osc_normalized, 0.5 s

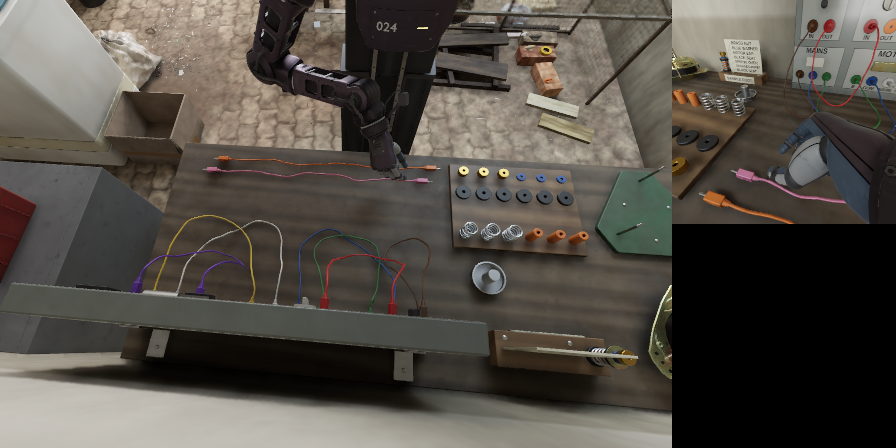R 240 49 66, 2 63 -78, 100 -5 -2, 11, tips 12 23 105, 12 56 105, 6 37 62, -8 34 55, -18 33 50. Base. Camera 651 -64 739, -36 -6 -93, -9 100 -3

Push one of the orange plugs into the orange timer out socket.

[-0.275, 0.263, -0.148, -0.025, -0.034, 0.121, 0.73, 0.000, 0.000, 0.000, 0.000, 0.000, 0.000, 0.000, 0.000, 0.000, 0.000, 0.000, 0.000, 0.000, 0.000, 0.000, 0.000, 0.000, 0.000]
